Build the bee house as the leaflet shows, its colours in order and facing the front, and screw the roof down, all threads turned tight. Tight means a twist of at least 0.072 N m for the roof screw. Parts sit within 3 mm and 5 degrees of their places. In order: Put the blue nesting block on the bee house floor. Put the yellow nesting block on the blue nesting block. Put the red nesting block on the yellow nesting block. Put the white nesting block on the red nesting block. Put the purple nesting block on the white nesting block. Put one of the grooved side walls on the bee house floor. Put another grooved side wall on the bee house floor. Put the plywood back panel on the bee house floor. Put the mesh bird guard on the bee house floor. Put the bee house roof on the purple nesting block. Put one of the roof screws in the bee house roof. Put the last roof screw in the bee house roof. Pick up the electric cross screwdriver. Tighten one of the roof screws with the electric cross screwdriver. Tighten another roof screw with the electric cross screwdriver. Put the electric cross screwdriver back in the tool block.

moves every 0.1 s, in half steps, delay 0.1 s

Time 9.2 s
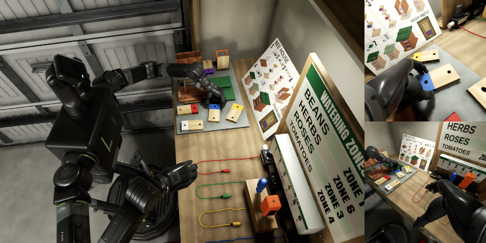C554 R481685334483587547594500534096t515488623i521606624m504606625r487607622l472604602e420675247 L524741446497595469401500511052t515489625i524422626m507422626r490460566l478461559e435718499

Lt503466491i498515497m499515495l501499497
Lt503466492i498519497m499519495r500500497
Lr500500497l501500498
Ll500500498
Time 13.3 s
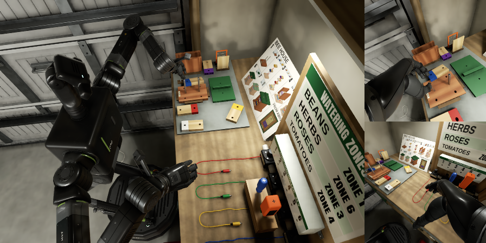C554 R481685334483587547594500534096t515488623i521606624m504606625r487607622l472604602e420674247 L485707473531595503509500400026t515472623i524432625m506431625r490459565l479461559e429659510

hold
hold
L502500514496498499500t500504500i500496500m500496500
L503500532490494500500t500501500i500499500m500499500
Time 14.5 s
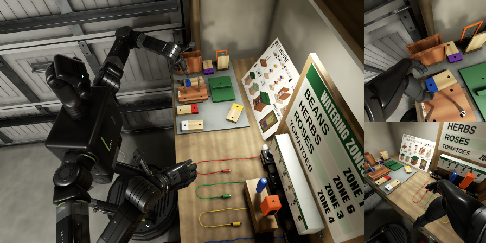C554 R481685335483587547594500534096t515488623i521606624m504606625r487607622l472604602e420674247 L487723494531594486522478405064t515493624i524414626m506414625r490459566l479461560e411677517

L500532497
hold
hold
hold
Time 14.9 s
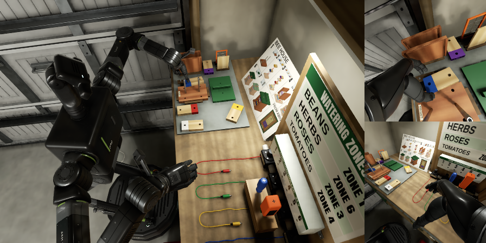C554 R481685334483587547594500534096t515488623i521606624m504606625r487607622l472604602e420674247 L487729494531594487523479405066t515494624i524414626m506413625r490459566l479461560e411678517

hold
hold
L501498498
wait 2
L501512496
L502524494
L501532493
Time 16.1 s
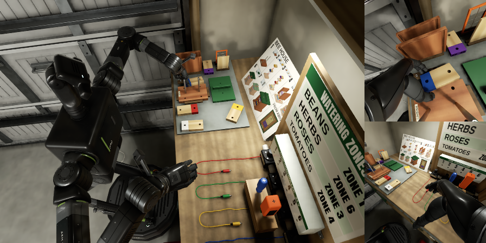C554 R481685334483587547594500534096t515488623i521606624m504606625r487607622l472604602e420674247 L487736492532594487523479405066t515494624i524414626m506413625r490459566l479461560e413677517

hold
hold
L500498500t500497500i500502500m500503500
Lt500491500i500507500m500508500
Lt500488500i500511500m500512500
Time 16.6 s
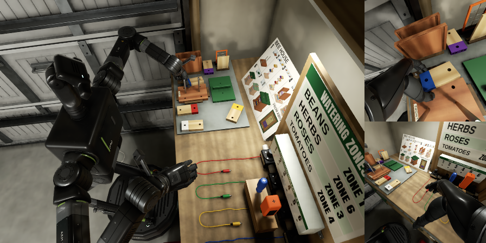C554 R481685334483587547594500534096t515488623i521606624m504606625r487607622l472604602e420674247 L487738492531594487523479405063t515493624i524414626m506414625r490459566l479461560e414677517

Lt500488500i500511500m500512500
Lt500501500i500500499m500502500
Lt501487498i499504499m500504498r500500499l500500499
Lt502474495i499510498m500509496r500500497l500500497
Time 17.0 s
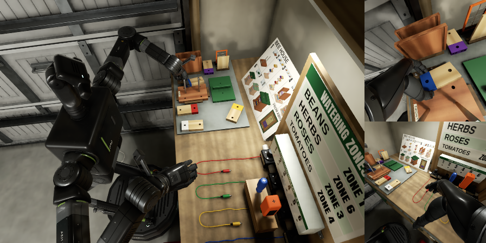C554 R481685334483587547594500534096t515488623i521606624m504606625r487607622l472604602e420674247 L487738492531594487523479405053t515489625i524420626m506421626r490459566l479461560e413677517

Lt503465492i498515498m500514496
Li499516498m500515496r500500497l501500497
Lt502467492i498519497m500518496r500500497l501499498
Ll501499498
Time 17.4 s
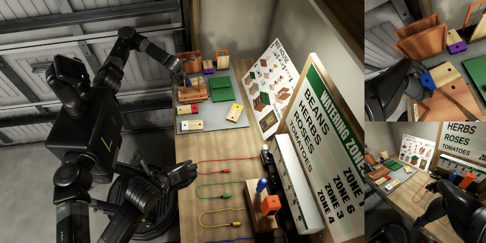C554 R481685334483587547594500534096t515488623i521606624m504606625r487607622l472604602e420674247 L487738492531594487523479405050t515485624i524420625m506421625r490460563l479461556e414677517

Lr500500497l500500498
Lt503466491i499517497m499517495r500500497l500500498
hold
L501488498r500499497l500499498
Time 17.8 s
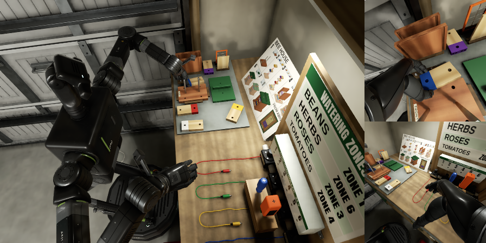C554 R481685334483587547594500534096t515488623i521606624m504606625r487607622l472604602e420674247 L487738492531594487523479405050t515486624i524421625m506421625r490460559l479460554e414677517

L501470498
L500444500
L500420500r500499499l500499499
L500402500
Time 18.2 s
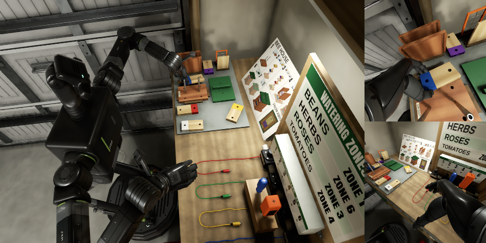C554 R481685334483587547594500534096t515488623i521606624m504606625r487607622l472604602e420674247 L487731492532594487523479405050t515486624i524421625m506421625r490459557l479459552e413677517

L501394498
L501404496r499499499l500500499
L501426493502502501500
L500444490
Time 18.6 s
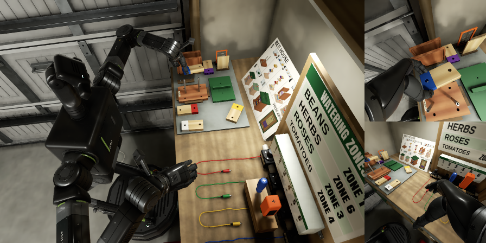C554 R481685334483587547594500534096t515488623i521606624m504606625r487607622l472604602e420674247 L487712492531594486523479405050t515486624i524421625m506421625r490458556l478458551e414675517

L500450490504502501500
L499456479507504501500e515470494
L496472454516510500500e526452490
L494488429523516500500e542440482
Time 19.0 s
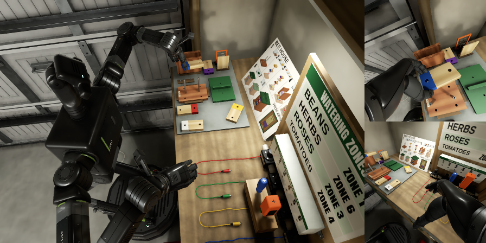C554 R481685335483587547594500534096t515488623i521606624m504606625r487607622l472604602e420674247 L487703489531595489520482404050t515486624i524421625m506421625r490457556l478458551e417671516

L492504420526518500500e553440475
L491514427523516500500
L494524452516510500500
L496528476
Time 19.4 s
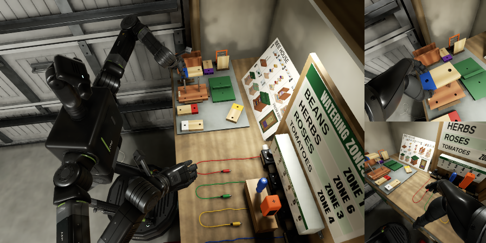C554 R481685334483587547594500534096t515488623i521606624m504606625r487607622l472604602e420674247 L485704475531595501510498400050t515486624i524421625m506421625r490457556l478458551e426659512

L498520493
hold
hold
hold
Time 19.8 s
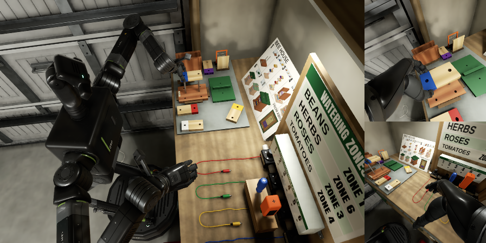C554 R481685334483587547594500534096t515488623i521606624m504606625r487607622l472604602e420674247 L485708473530595503509500400050t515486624i524421625m506421625r490457556l478458551e429658510

hold
L500500500501502498500
L500502500
L499504502501504498500
L499504502
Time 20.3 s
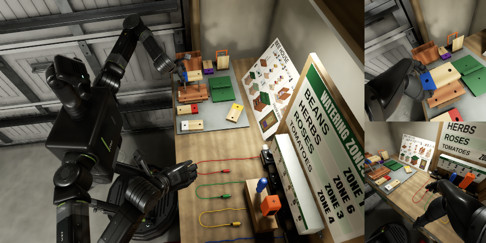C554 R481685334483587547594500534096t515488623i521606624m504606625r487607622l472604602e420674247 L485708473531595503508500400050t515486624i524421625m506421625r490457556l478458551e429659510

L499504502500504497500
L499504502
L499506502501502498500
L498508499
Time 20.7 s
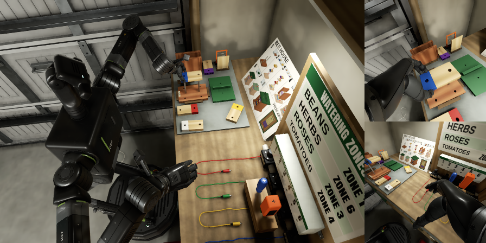C554 R481685334483587547594500534096t515488623i521606624m504606625r487607622l472604602e420674247 L485709474533595502506500400050t515486624i524421625m506421625r490457556l478458551e428660511

L498510499
L500510500
L500506500
L500502500
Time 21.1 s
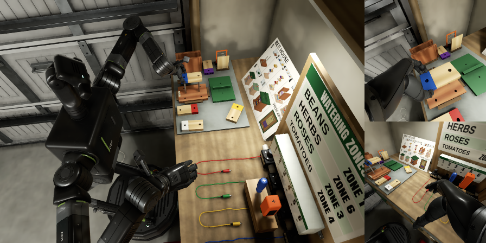C554 R481685334483587547594500534096t515488623i521606624m504606625r487607622l472604602e420674247 L484711474533595502506501400050t515486624i524421625m506421625r490457556l478458551e428661511

hold
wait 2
L500518500
L500538500
L500554500
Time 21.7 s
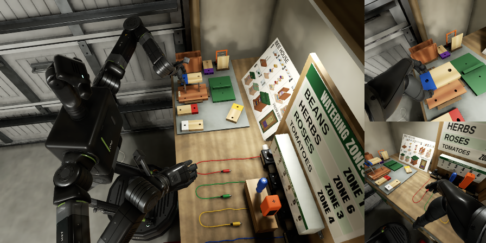C554 R481685334483587547594500534096t515488623i521606624m504606625r487607622l472604602e420674247 L484714474532595503506501400050t515486624i524421625m506421625r490457556l478458551e428661511

L498558499
L498562499
L498562499e512528501
L500560500e512534501
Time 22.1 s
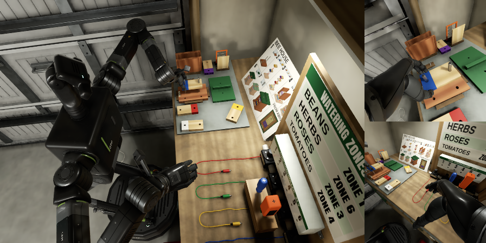C554 R481685334483587547594500534096t515488623i521606624m504606625r487607622l472604602e420674247 L484726474532595503506501400050t515486624i524421625m506421625r490457556l478458551e430664511

L500556500e512536501
L500542500
L500528500t502474495i499513499m500513497
L500512500t500491499i500504500m500505499
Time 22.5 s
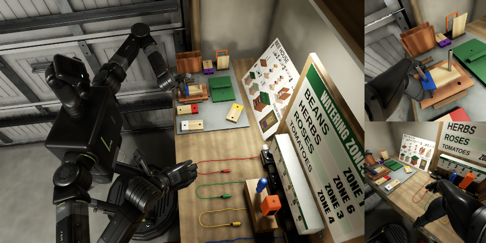C554 R481685334483587547594500534096t515488623i521606624m504606625r487607622l472604602e420674247 L484736474533595503506501400050t515486624i524421625m506421625r490457556l478458551e433670511

Lt500501500i500499500m500499500
Lt500501500i500499500m500499500
Lt500501500i500498500m500498500
Lt500501500i500498500m500498500
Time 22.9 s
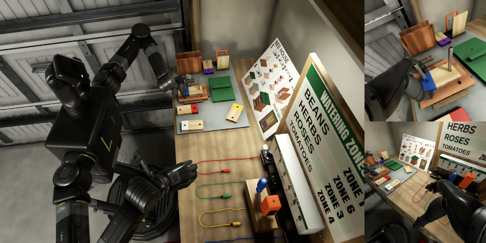C554 R481685334483587547594500534096t515488623i521606624m504606625r487607622l472604602e420674247 L484737474533595503506501400054t515488624i524419626m506419626r490457556l478458551e433671511

Lt500506500i500495500m500495500r500501501l500501501
Lt500509500i500491500m500491500r500503503
Lt500507500i499494500m500493500r500502506l501502505
Lt500503500m500497500r500501504l501501504
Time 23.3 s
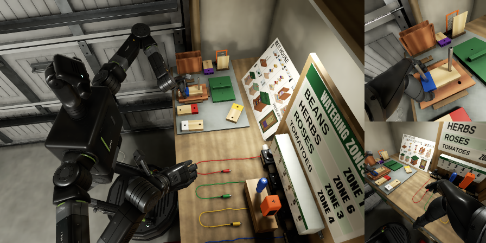C554 R481685334483587547594500534096t515488623i521606624m504606625r487607622l472604602e420674247 L484737474533595503506501400068t515495625i524412626m506413626r490459558l478459552e433671511

Lr500500503
Lt500499500r500500502l501500505
hold
Lr500500502
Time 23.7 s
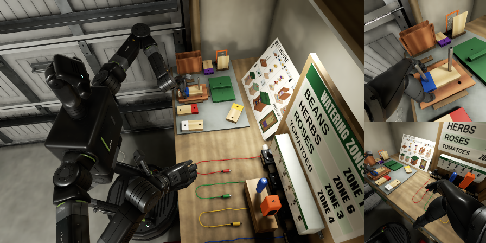C554 R481685334483587547594500534096t515488623i521606624m504606625r487607622l472604602e420674247 L484737474533595503506501400070t515496625i523411626m506411626r490460562l479461557e433671511

Lr500500502l500500501
Lr500500502
L500488500r500500502
L500468500
L500440500
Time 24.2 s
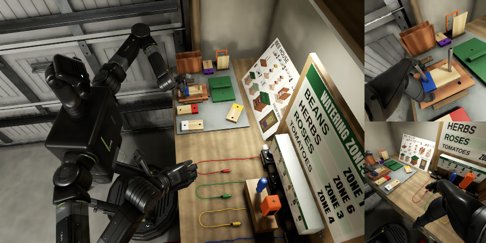C554 R481685334483587547594500534096t515488623i521606624m504606625r487607622l472604602e420674247 L484735474533594503506501400070t515496625i523411626m506411626r490460565l479461559e433671511

L500414500
L501396498500502500500
L505388497500504500500
L520408490500518503500e491466498
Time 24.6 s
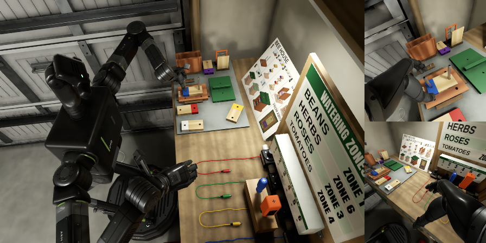C554 R481685334483587547594500534096t515488623i521606624m504606625r487607622l472604602e420674247 L485718474533594502505500400070t515496625i523411626m506411626r490460566l479461559e430668512

L546440483501538506500
L567472476501556508500
L576488471503564510500
L577498469504566508500
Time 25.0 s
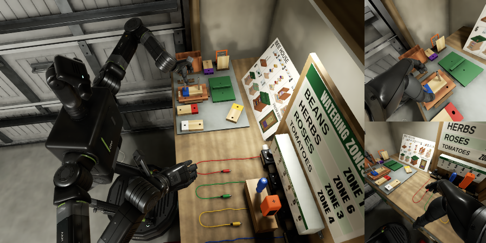C554 R481685334483587547594500534096t515488623i521606624m504606625r487607622l472604602e420675247 L494708470528596494478500403069t515496625i523411626m506411626r490460566l479461559e429663512

L577500469504566508500
L577500469504566508500
L576500468507566508500e521490489
L577500466508566506500t500498500m500501500e525488487
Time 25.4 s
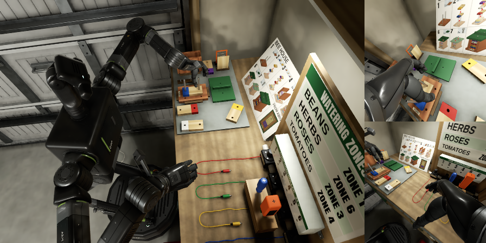C554 R481685334483587547594500534096t515488623i521606624m504606625r487607622l472604602e420675247 L508708464517598487438500422069t515496625i523411626m506411626r490460566l479461559e432663510

L577500466508566506500t501494500i500502500m500503499r500500499l500500499e531488483
L577502466506564505500t500499500i500499500m500501500r500500501l501500500e533488480
L577500466508564503500t500501500i501500500m500499500
L577502466509566502500r500500501l500500501
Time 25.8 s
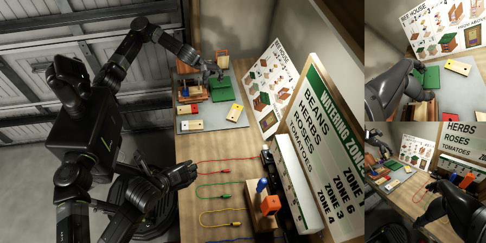C554 R481685334483587547594500534096t515488623i521606624m504606625r487607622l472604602e420674247 L523708457506599487410499456065t515492625i523411626m506413625r490460566l479461559e438660507

L574500467510566500500i500501500
L574502467510564500500
L576500465508564499500
L576502465508566499500
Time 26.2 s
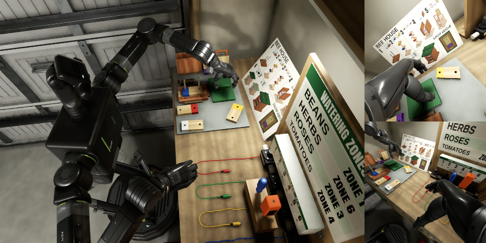C554 R481685334483587547594500534096t515488623i521606624m504606625r487607622l472604602e420674247 L538708451499600493400499499068t515495625i524412626m506412625r490460566l478461560e447659501

L574502467510566497500
L563524471508558496500e555520452
L546560477505542497500e543534465
L524590488502524497500e528542481
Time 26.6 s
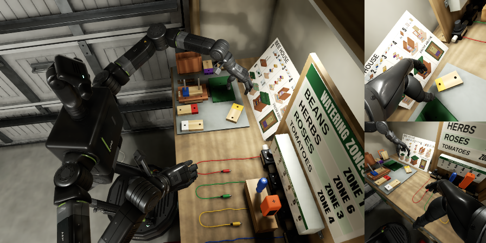C554 R481685334483587547594500534096t515488623i521606624m504606625r487607622l472604602e420674247 L552711445499600499408499539068t515495625i524412626m506412625r490460566l478461560e459661491

L508604496e515546494
L499592502e508536499
L497568500e502528501
L497540500
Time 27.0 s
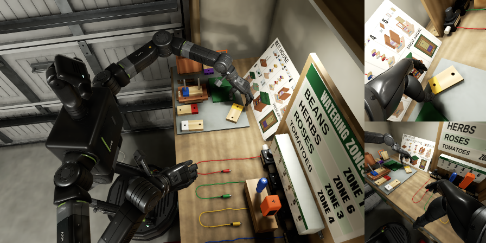C554 R481685334483587547594500534096t515488623i521606624m504606625r487607622l472604602e420674247 L554729444499600500411499545068t515495625i524412626m506412625r490460566l478461560e463669489

L497518500
hold
hold
hold
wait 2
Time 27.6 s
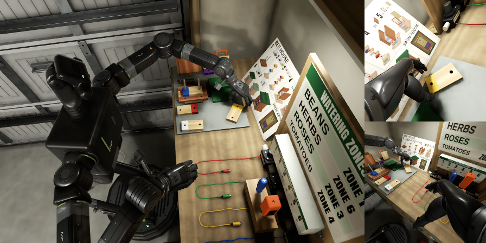C554 R481685334483587547594500534096t515488623i521606624m504606625r487607622l472604602e420674247 L554733444499600500411500545068t515495625i524412626m506412625r490460566l478461560e463671489

L497496500
hold
L496496502
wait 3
L497516500
L497534500
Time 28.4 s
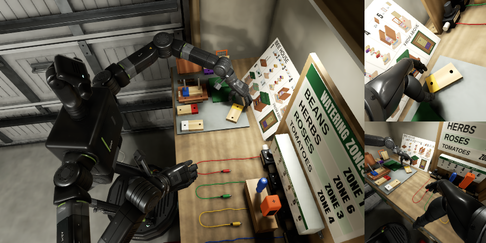C554 R481685334483587547594500534096t515488623i521606624m504606625r487607622l472604602e420674247 L554733444499600500411500545068t515495625i524412626m506412625r490460566l478461560e463671489

L497544500
L497540500
L497524500501500498500
hold
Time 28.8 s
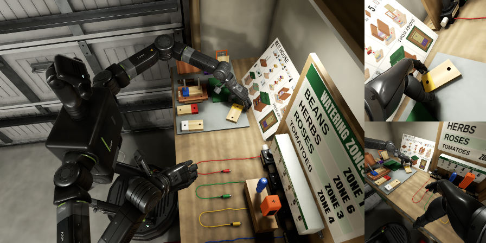C554 R481685334483587547594500534096t515488623i521606624m504606625r487607622l472604602e420674247 L553740444499600500411500545068t515495625i524412626m506412625r490460566l478461560e464675488

hold
Lt500498500i500501500m500503500
Lt500492500i500507500m500508500
Lt500489500i500511500m500512500
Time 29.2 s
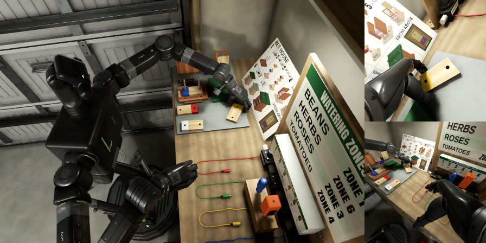C554 R481685334483587547594500534096t515488623i521606624m504606625r487607622l472604602e420674247 L553742444500600500411500545068t515494625i524412626m506412625r490460566l478461560e464675489

Lt500489500i500511500m500512500
Lt500495500i500511500m500512500
Lt500495499i500502499m500502499r500500499l501500499
Lt501480497i499506498m500507497r500500497l501500498
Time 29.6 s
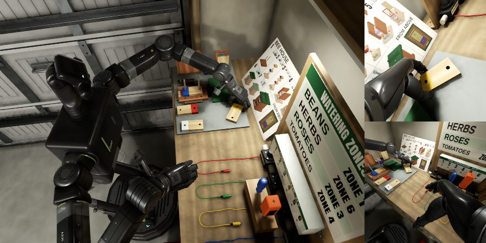C554 R481685334483587547594500534096t515488623i521606624m504606625r487607622l472604602e420674247 L553742444500600500411500545052t515489625i524421626m506422626r490460566l478461560e464675488

Lt503466493i499510498m499510496l501500497
Lt503465492i499514498m499514496r500500497
Lt503466491i499517497m499518495r500500497l501500497
Lt502467492i499519497r500500497
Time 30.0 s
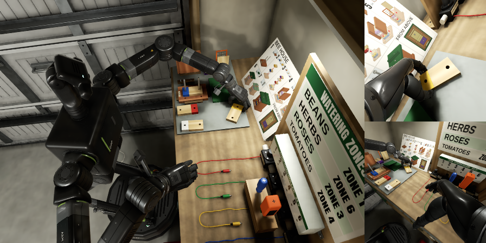C554 R481685334483587547594500534096t515488623i521606624m504606625r487607622l472604602e420674247 L553742444500600500411500545050t515486624i524420625m506421625r490460563l479461557e464675489

Lr500500497l500500498
Li498518497r500500497l500500498
hold
L497486500t503466491r500499497l500499498
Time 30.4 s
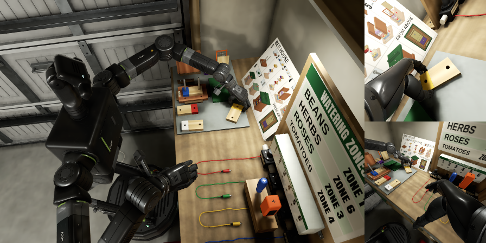C554 R481685334483587547594500534096t515488623i521606624m504606625r487607622l472604602e420674247 L553742444500600500411500545050t515486624i524421625m506421625r490460560l479460554e464675489

L497464500
L492438504500490500500
L479420507500474500500r500499499l500499498e479446517
Re500496500 L466422514500454500500e470436522
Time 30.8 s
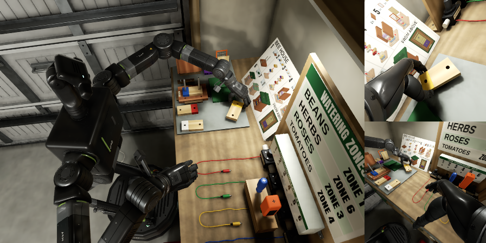C554 R481685334483586547594500534096t515488623i521606624m504606625r487607622l472604602e420674247 L553734445500600500409500541050t515486624i523421625m506421625r490459557l479460552e463673489

L455442518500440500500
L450462522500432500500t502466491r499499499
L450468522500430500500
L450468522500428500500
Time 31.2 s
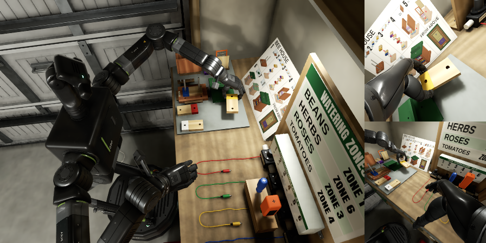C554 R481685334483587547594500534096t515488623i521606624m504606625r487607622l472604602e420674247 L544724448500600500400500503050t515486624i523421625m506421625r490458556l478459551e457662494

L450468522499430502500r500498499e491470498
L450468519499430502500
L448466521502428501500
L448468521502430501500
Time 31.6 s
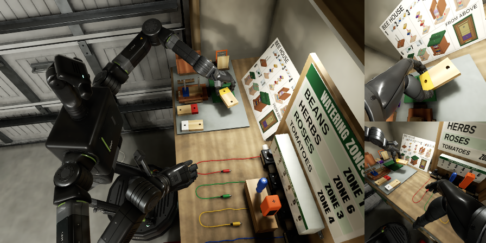C554 R481685334483586547594500534096t515488623i521606624m504606625r487607622l472604602e420674247 L534718452501600499410500456050t515486624i523421625m506421625r490457556l478459551e453657495

L448468521500430503500
L448468521500430503500e508478483
L450470519500430503500e508472481
L448468521500428503500
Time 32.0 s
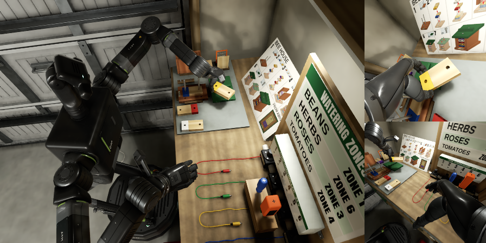C554 R481685334483587547594500534096t515488623i521606624m504606625r487607622l472604602e420674247 L525712457501600500440500420050t515486624i523421625m506421625r490457556l478459551e454653493

L448468521500428503500
L444468522500430503500
L436470526499430502500e490476497
L421476532499442502500e470472512
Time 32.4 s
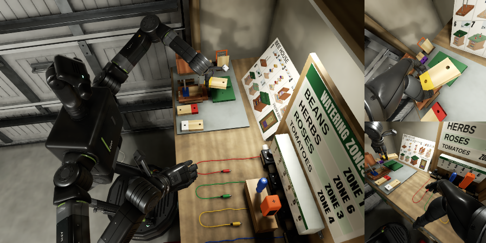C554 R481685334483586547594500534096t515488623i521606624m504606625r487607622l472604602e420674247 L515706461501600500484500401050t515486624i523421625m506421625r490457556l478459551e455650491

L404484539500462503500e450488537
L391496545500480503500e434512558
L390504546e421518565
L408514540e431520553
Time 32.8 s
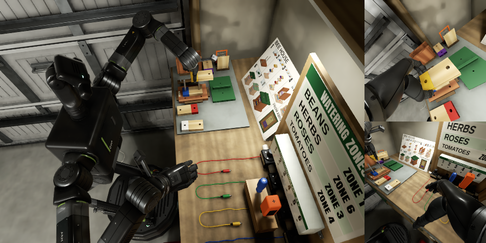C554 R481685334483586547594500534096t515488623i521606624m504606625r487607622l472604602e420674247 L496703469501600501508500400050t515486624i523421625m506421625r490457556l478459551e446647497

L433524527
L465526513
hold
hold
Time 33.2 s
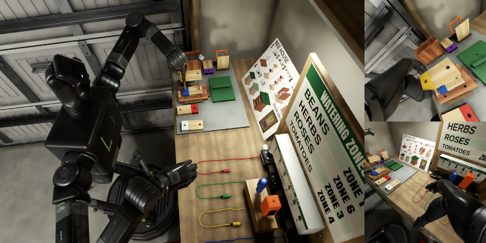C554 R481685334483587547594500534096t515488623i521606624m504606625r487607622l472604602e420674247 L485707474501600500508500400050t515486624i523421625m506421625r490457556l478459551e435652506

hold
hold
L499504502498500499500
L502510501498500496500
L502516501498500496500
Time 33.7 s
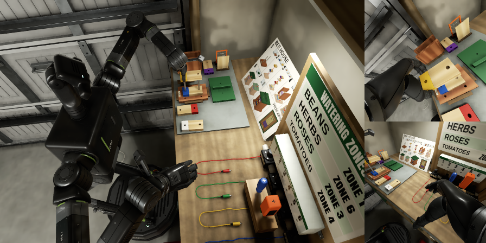C554 R481685334483587547594500534096t515488623i521606624m504606625r487607622l472604602e420674247 L485708474500600500508500400050t515486624i523421625m506421625r490457556l478459551e435652506

L500520500
L498524499498500499500
L498528499
L500538500
